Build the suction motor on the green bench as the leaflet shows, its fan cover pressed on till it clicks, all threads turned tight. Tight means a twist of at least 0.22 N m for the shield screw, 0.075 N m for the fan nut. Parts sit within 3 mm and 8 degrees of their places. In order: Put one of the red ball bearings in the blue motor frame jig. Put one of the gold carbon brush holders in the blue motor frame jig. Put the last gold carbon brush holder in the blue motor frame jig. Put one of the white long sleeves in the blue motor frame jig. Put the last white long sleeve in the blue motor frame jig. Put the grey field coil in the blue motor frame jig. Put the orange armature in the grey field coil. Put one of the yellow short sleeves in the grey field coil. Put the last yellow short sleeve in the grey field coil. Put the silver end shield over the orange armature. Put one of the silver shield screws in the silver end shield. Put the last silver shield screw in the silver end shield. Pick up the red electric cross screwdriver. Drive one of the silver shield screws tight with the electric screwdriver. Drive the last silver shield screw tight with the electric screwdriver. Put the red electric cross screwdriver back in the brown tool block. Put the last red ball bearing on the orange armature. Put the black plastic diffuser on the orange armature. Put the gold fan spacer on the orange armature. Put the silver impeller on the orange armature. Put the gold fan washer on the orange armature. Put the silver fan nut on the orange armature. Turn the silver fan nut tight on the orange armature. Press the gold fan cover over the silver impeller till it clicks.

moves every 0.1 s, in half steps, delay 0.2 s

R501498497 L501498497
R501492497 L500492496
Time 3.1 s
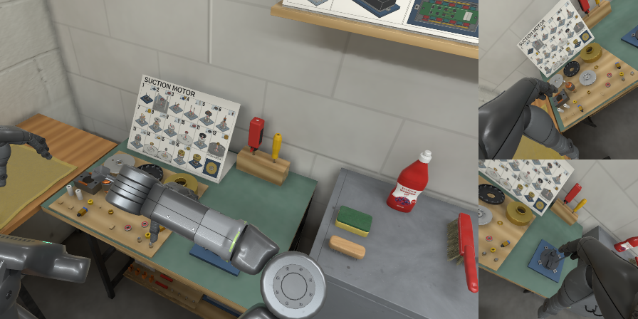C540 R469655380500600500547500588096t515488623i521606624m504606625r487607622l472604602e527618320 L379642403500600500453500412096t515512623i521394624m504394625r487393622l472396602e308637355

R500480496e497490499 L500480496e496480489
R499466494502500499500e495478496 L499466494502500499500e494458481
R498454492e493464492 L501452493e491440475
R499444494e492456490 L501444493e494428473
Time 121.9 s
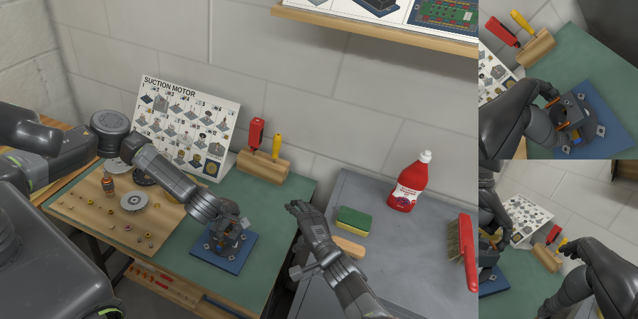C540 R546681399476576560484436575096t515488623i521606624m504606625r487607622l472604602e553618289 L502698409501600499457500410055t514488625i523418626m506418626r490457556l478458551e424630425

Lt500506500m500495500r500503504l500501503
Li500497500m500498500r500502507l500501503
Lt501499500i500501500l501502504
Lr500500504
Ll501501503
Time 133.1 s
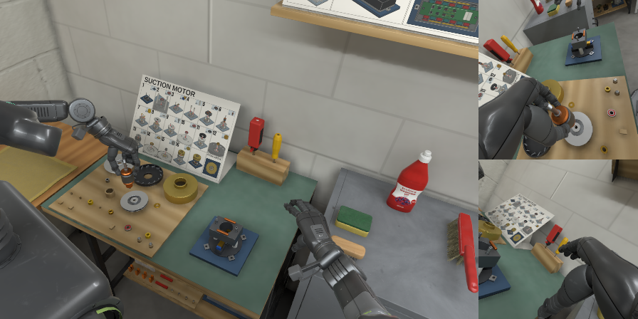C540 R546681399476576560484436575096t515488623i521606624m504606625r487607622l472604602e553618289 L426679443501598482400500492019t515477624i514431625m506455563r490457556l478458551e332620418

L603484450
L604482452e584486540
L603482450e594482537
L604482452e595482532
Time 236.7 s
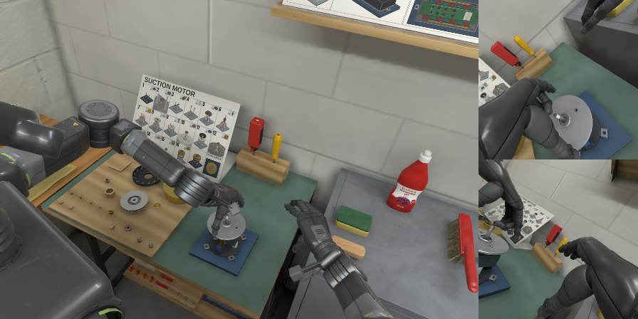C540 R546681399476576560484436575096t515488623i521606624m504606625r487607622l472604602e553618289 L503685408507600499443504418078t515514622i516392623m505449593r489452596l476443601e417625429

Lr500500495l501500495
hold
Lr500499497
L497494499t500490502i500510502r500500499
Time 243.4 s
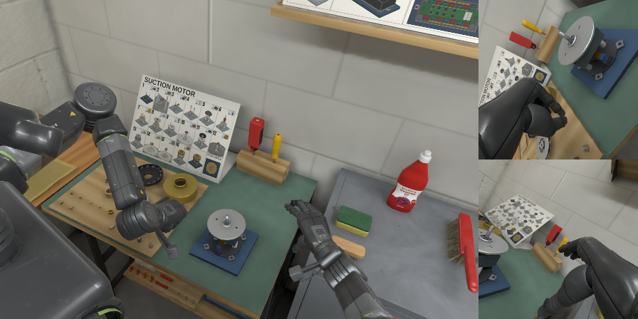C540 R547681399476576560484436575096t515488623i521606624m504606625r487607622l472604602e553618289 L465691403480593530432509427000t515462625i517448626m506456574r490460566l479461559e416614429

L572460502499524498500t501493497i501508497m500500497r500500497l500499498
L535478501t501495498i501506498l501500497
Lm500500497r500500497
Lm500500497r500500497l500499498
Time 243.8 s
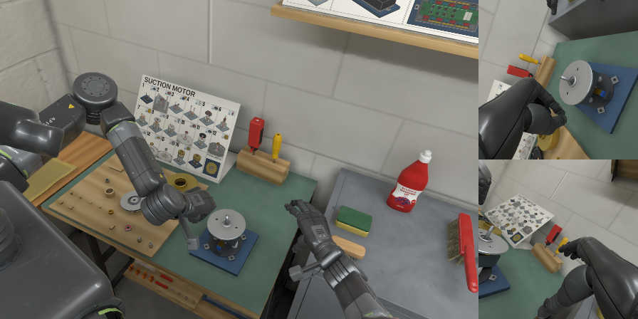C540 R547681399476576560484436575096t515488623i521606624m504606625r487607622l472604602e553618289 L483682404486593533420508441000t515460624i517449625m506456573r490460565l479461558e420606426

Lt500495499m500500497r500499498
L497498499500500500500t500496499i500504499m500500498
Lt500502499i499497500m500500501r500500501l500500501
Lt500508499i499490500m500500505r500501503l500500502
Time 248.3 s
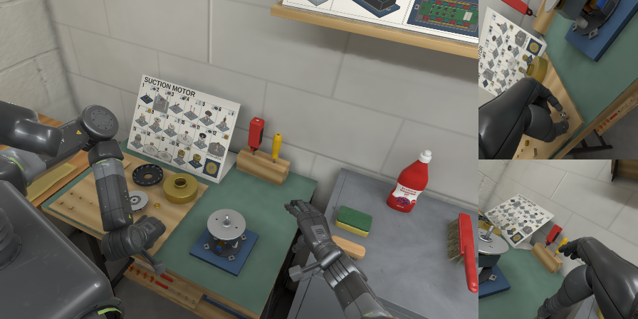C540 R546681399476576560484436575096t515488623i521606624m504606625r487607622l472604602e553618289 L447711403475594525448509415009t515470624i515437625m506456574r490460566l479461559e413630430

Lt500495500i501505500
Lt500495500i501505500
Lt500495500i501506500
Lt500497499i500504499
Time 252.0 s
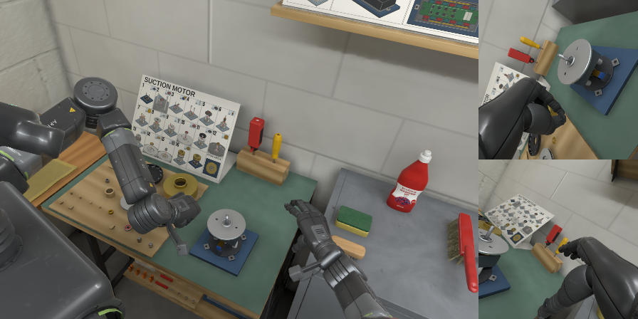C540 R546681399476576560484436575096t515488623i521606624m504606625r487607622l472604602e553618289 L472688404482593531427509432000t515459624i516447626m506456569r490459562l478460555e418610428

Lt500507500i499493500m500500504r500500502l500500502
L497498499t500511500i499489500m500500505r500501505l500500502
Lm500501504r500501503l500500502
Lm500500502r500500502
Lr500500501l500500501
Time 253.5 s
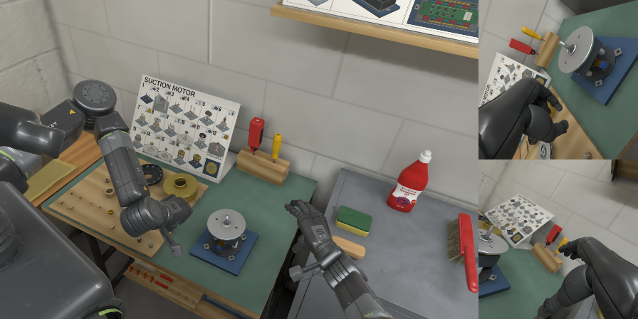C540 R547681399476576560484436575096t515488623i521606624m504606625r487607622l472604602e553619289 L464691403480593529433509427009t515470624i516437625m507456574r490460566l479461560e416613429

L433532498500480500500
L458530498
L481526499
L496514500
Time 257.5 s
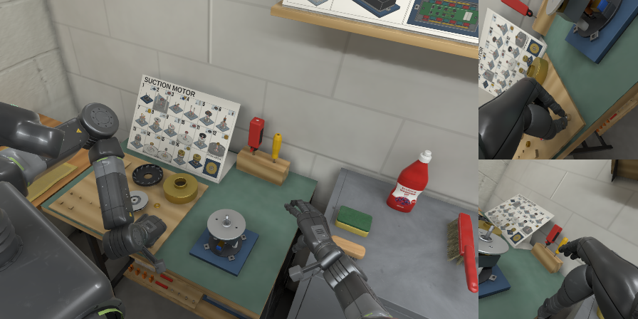C540 R546681399476576560484436575096t515488623i521606624m504606625r487607622l472604602e553619289 L447710403475594525447509415000t515463624i517450625m507456567r490459560l479459553e413629430

L504454500
L515440498502502499500t500493499e504458503
L543438499500512500500t500493498e512446498
L569446501500522500500t500492498i500505498e520450491
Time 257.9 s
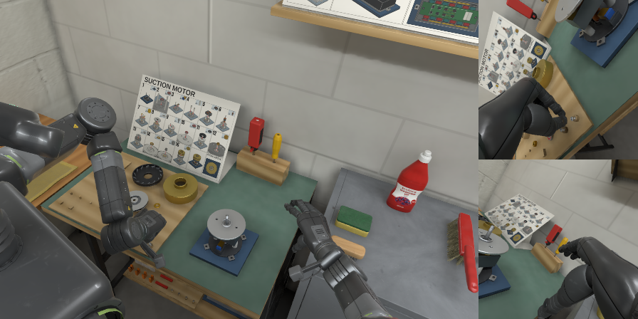C540 R546681399476576560484436575096t515488623i521606624m504606625r487607622l472604602e553619289 L448703403475594525447509416000t515461625i517450625m507456567r490458560l478459554e412626431

L588452502500530500500m500500499e525450486
L596452500500532500500t501495499i501505499
L601446501499532498500m499500500
L599448502499532498500i501505498m500500501
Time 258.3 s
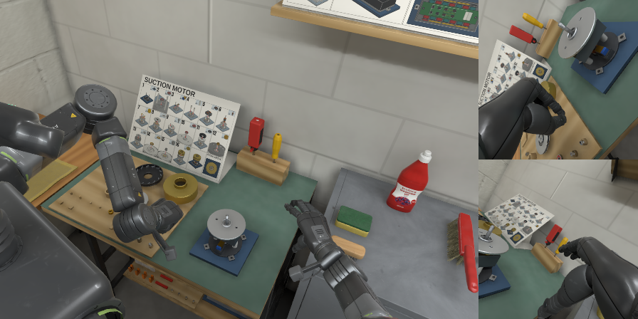C540 R547681399476576560484436575096t515488623i521606624m504606625r487607622l472604602e553619289 L462693403479593529435509425000t515459624i517449626m507456567r490458560l478459554e416615429

L600446504501532497500t500497499i500503499r500500501e520458482
L600448504502532499500t500498499i499500500m500500503r500501502l501501502
L599448502500532500500t500498499i500498500m500500504r500501504l501501503
L598450503499532498500t501495498i501502499m500500504l500501503
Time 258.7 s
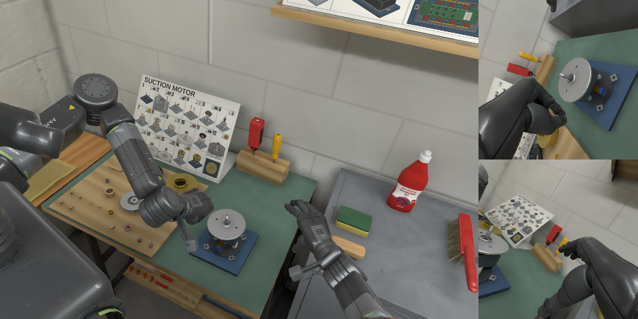C540 R546681399476576560484436575096t515488623i521606624m504606625r487607622l472604602e553619289 L483682404486593533420509441000t515461625i517450625m506456568r490458560l478459554e420607426

L586466503499530498500t501494498i501504498m500500501r500500501l500500501
L572488502499528498500t500496499i500501500m500500499e518500490
L551524502499518498500m500500499e524514489
L533550502m500500501e526532493
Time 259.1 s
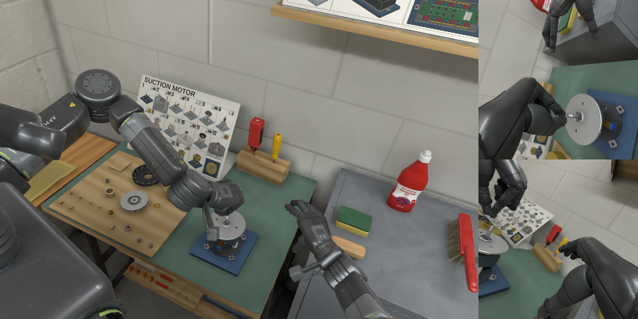C540 R547681399476576560484436575096t515488623i521606624m504606625r487607622l472604602e554619289 L503674404493593535409508459000t515461624i517451625m506456571r490459563l479460557e424602423

L513558499499502498500t501494498i501503499m500501500
L502540499m500500499r499500499l500500499
L497518499m500500498r499500498l500500498
Lt500496499i500502499
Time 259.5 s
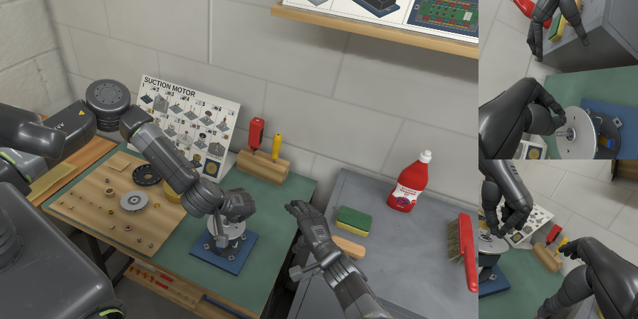C540 R547681399476576560484436575096t515488623i521606624m504606625r487607622l472604602e554619289 L509683405495594535407508465000t514460624i517449626m506457571r490459563l479460557e428607421

Ll501500500
Lt501497499i500500499r500500501
Lt501497499i500498500m500500502r500500502l501500502
Lr500500502
Li500499500m500500502r500500502
hold
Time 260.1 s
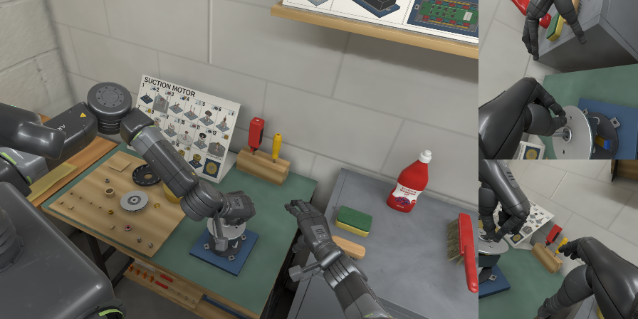C540 R547681399476576560484436575096t515488623i521606624m504606625r487607622l472604602e554619289 L509685404496594535407509465000t515462625i518450625m506456570r490459563l479460557e429609422

Li500499500
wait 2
L498490501t500499499i500497501m500500501l500500501
L496476500t500505499i499490501r500500501
L487460501t500510499i498482502m500500502r500500502l500500501
L471448498500496500500t500510500i498486500m500500502l500501501
L449460498500486500500e475468509
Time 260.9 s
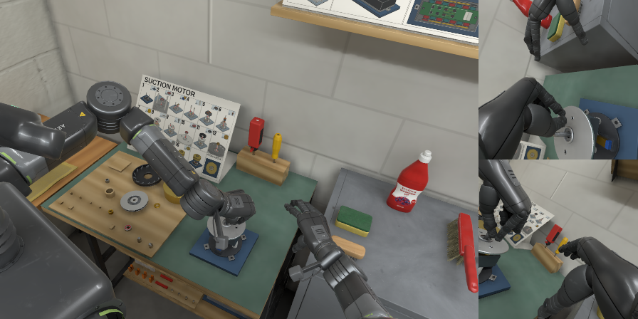C540 R547681399476576560484436575096t515488623i521606624m504606625r487607622l472604602e554619289 L509683405496594535407509465000t514462624i518448626m506456572r490459564l479460558e428608422

L426480498500476500500i499497498e479478507
L403504499500468500500t501500500e478492510
L389516497501464502500
L384524498501464502500
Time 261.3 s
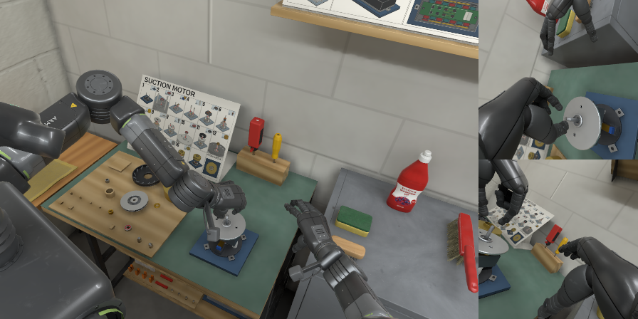C540 R546681399476576560484436575096t515488623i521606624m504606625r487607622l472604602e553618289 L500676404493594534410509457011t514472624i516435626m506456574r490460566l478461559e424602424

L383534496501466502500
L386544497500466500500e479530516
L389552497500466500500e483540514
L394556499501468502500t500499501e486544512
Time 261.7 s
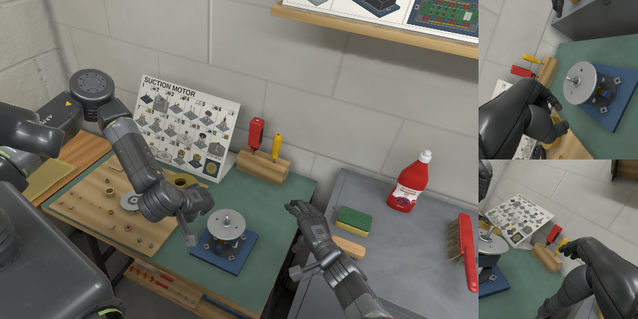C540 R546681399476576560484436575096t515488623i521606624m504606625r487607622l472604602e553619289 L478680404485594532423510437011t515471624i515435626m506456574r490460566l478461559e418605427

L396560498499468503500
L409554497499472503500
L426548498500478500500
L453540498500486500500
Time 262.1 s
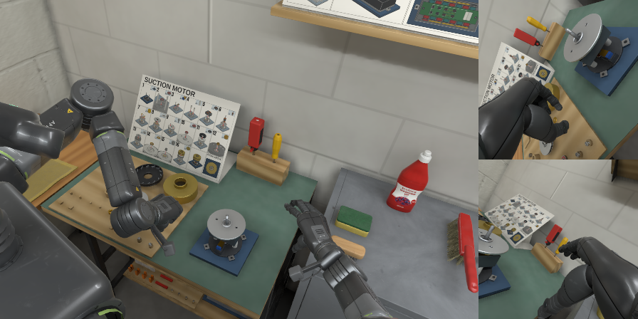C540 R546681399476576560484436575096t515488623i521606624m504606625r487607622l472604602e553619289 L457691403479594528439510422010t515471625i515435626m506456574r490460566l478461559e414613430

L477534499
L491524500501498502500
L497510499
hold
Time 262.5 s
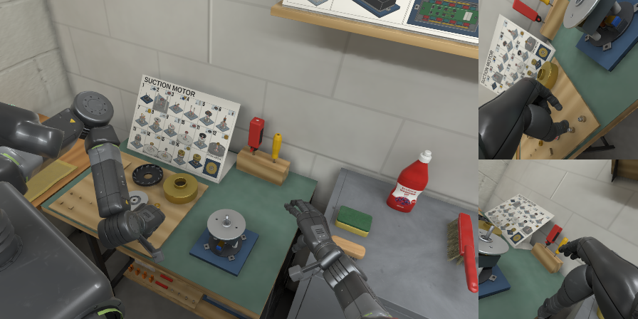C540 R546681399476576560484436575096t515488623i521606624m504606625r487607622l472604602e553619289 L447700403476594525447509415010t515470625i515435626m506456574r490460566l478461559e411622431

hold
hold
L496508500
L495520498e505510497
L495534498e509518495
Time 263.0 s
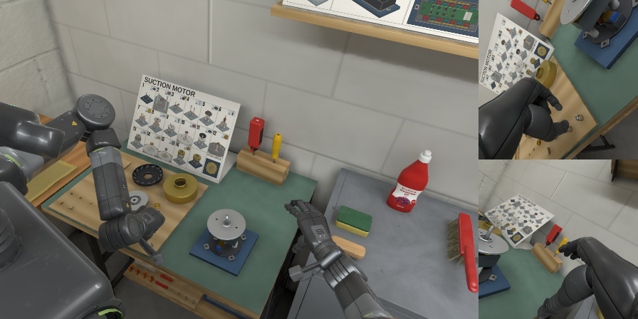C540 R546681399476576560484436575096t515488623i521606624m504606625r487607622l472604602e553619289 L447701403475593526448509415010t515470625i515435626m506456574r490460566l478461559e412623431

L496540500
L496538500
L497528499
L497514499
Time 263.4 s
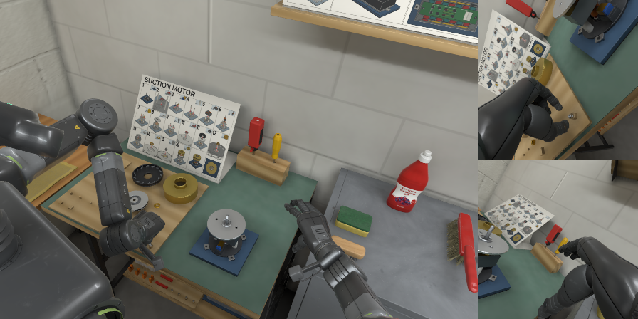C540 R546681399476576560484436575096t515488623i521606624m504606625r487607622l472604602e553619289 L446708403475593526448509415010t515470625i515435626m506456574r490460566l478461559e413627430

hold
L498500501
hold
hold
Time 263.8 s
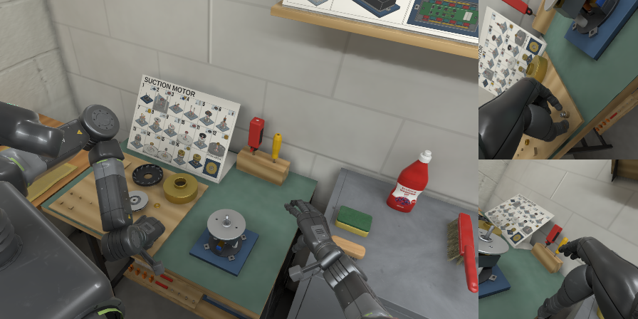C540 R546681399476576560484436575096t515488623i521606624m504606625r487607622l472604602e553618289 L446712403475593526448509415010t515470625i515435626m506456574r490460566l478461559e413630430

hold
Lt500494500i501506500
hold
Lt499494500i500506500
Lt500494500i500506500
Lt500494500i500506500
Lt500497499i500503499
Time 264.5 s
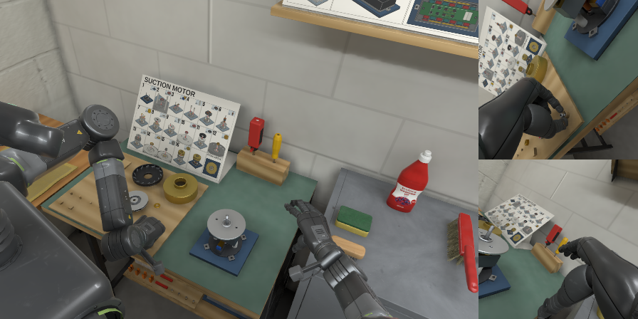C540 R546681399476576560484436575096t515488623i521606624m504606625r487607622l472604602e553618289 L446712403475593525448509415002t515465625i516441626m506456574r490460566l478461559e413630430

L497498499t500495498i501507497m500500499r500500499
Lt501493497i502509496m500500497r500500497l501499498
hold
Lt501492498i501508498m500500497r500500497l501500497
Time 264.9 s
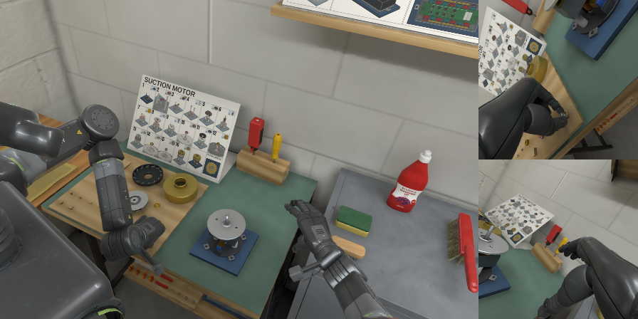C540 R546681399476576560484436575096t515488623i521606624m504606625r487607622l472604602e553618289 L446712403475593526448509415000t515463625i516443626m506456574r490460566l478461559e413630430

Lm500500497r500500497l500500498
hold
Lm500500497r500499497l500499498
hold
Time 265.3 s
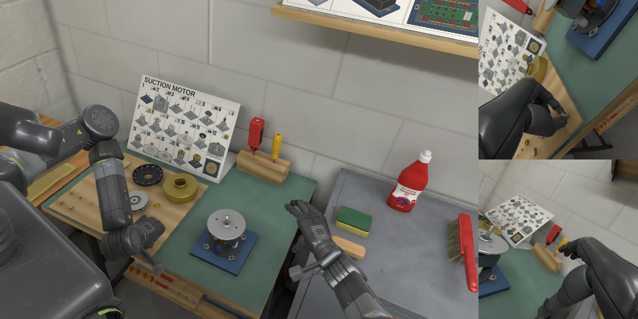C540 R546681399476576560484436575096t515488623i521606624m504606625r487607622l472604602e553618289 L446712403475593526448509415000t515462625i516443626m506456570r490460562l479461556e413630430

L497496499
L497494499
L497492499
L497492499
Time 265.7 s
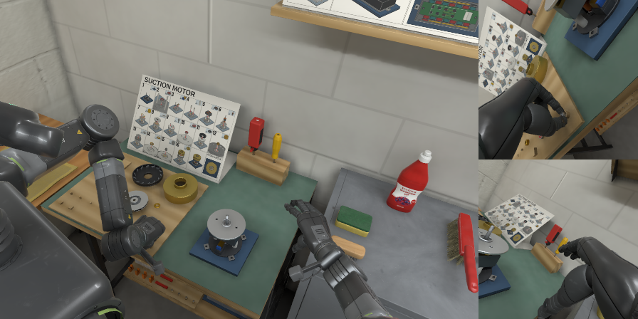C540 R546681399476576560484436575096t515488623i521606624m504606625r487607622l472604602e553618289 L446711403475593525448509415000t515462625i516443626m506456568r490459560l479460554e413630430

hold
hold
hold
hold
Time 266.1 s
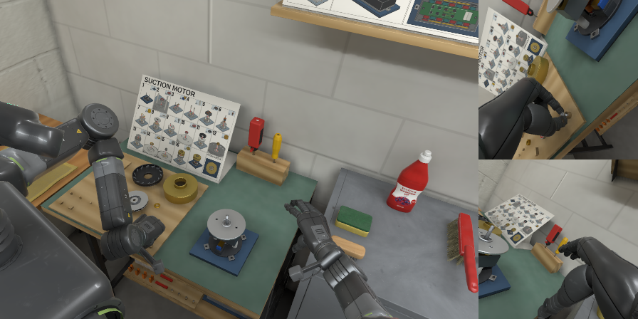C540 R546681399476576560484436575096t515488623i521606624m504606625r487607622l472604602e553618289 L446710403475593526448509415000t515462625i516443626m506456568r490459560l479460554e413629430

Lm500500499r500499499l500500499
hold
hold
L497494499
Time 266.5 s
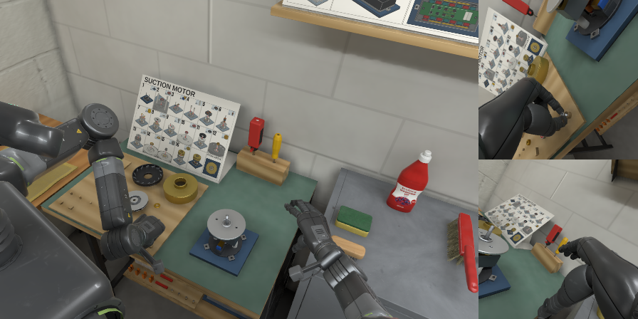C540 R546681399476576560484436575096t515488623i521606624m504606625r487607622l472604602e553618289 L446710403475593526448509415000t515462625i516443626m506456567r490459559l478460554e413629430

L498492501
L498490501
L497492499
L497490499
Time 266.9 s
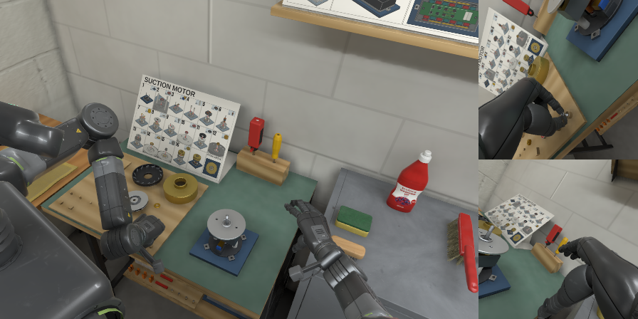C540 R546681399476576560484436575096t515488623i521606624m504606625r487607622l472604602e553618289 L446710403475593526448509415000t515462625i516444626m506456567r490458559l478460553e413629430

hold
L498494501t500495498i501506498r500500501
Lt500497499i501503499m500500501l501500501
hold
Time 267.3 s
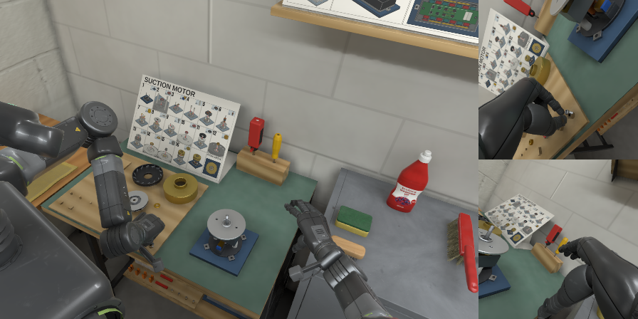C540 R546681399476576560484436575096t515488623i521606624m504606625r487607622l472604602e553618289 L446708403475593525448509415000t515459624i516447625m506456567r490458559l478460553e413628430

Li500504499
Lt500496499i500504499
Lt500498500i500501500
Lt500509502i499487503m500500501r500501501
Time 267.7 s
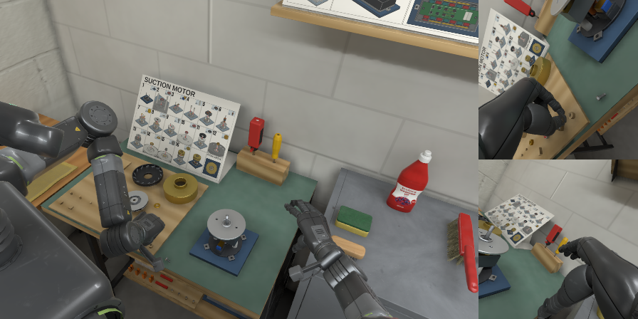C540 R546681399476576560484436575096t515488623i521606624m504606625r487607622l472604602e553618289 L446708403475593525448509415000t515459624i516448625m506456568r490458560l479460554e412628430

Lt500525503i498470503m500500503r500501502l500500501
Lt500542501i498456500m500500505l500501502
Lt500539499i499460496m500500502r499499503l501502503
Lt500529496m500500502r500499503l500502503
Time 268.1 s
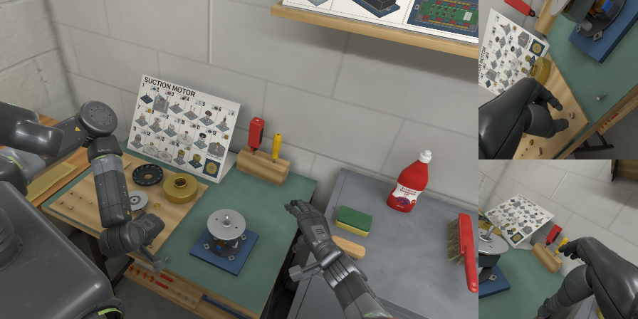C540 R546681399476576560484436575096t515488623i521606624m504606625r487607622l472604602e553618289 L446708403475593525448509415017t515474627i515427629m506456570r490459561l479460555e412628430

Lt500516496i501489497m500500503r500500502
Lr500500502l500500502
Lr500501501
L501498497496500497500t500492501i500506501r500501502l500499501
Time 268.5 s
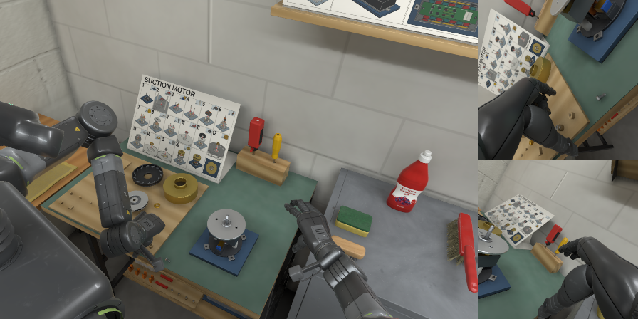C540 R546681399476576560484436575096t515488623i521606624m504606625r487607622l472604602e553618289 L446708403475593525448509415069t515510624i515396624m506456573r490458564l479462558e412628430

L510500492492504493500t500485502i500511502
L519502485487508489500t500484499i500511501e491492505
L528502480481510483500t500487492i500512495e485492506
L533504477477512479500t500489486i500511490e475494509
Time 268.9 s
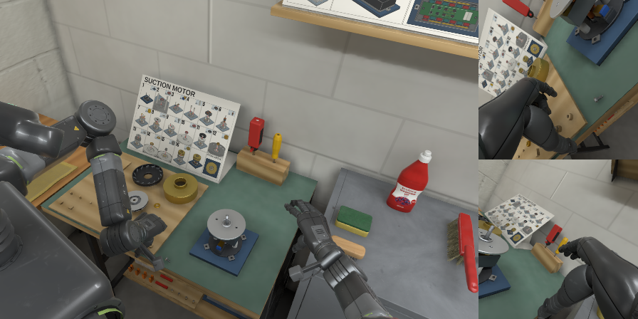C540 R546681399476576560484436575096t515488623i521606624m504606625r487607622l472604602e553618289 L448708402478595522446508416057t515501624i515403625m506456575r490460566l478461559e411627431

L537504475473512476500t501490485i500512484
L533504477475512480500t501490489i501511487
L526502481480510484500t501487494i501511492
L517502486486508487500i501510498
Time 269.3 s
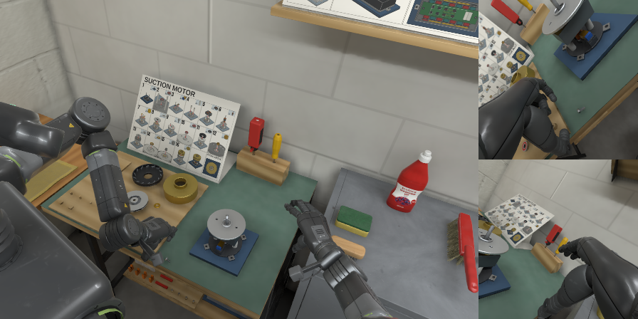C540 R546681399476576560484436575096t515488623i521606624m504606625r487607622l472604602e553619289 L455710397493599508441502420033t516486610i515420612m506456575r490460566l478461559e408626432

L508500493t501489500i501510500
Lt501494500i501505500
Lt501496500i501505499
L497498499t500507499m500500499
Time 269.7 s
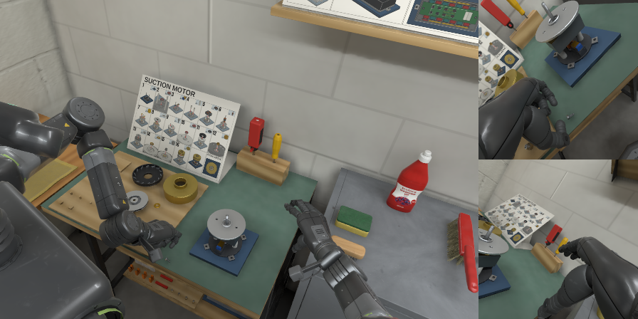C540 R546681399476576560484436575096t515488623i521606624m504606625r487607622l472604602e553619289 L459710394500600500437500422013t517473607i517432608m506456575r490460566l478461559e403627433

Lt500505499i501505498m500500497r500500497l501500498
Lt500501500i500501500m499500500r500501500l501500500
Lm500500501
Lt500496500r500500501
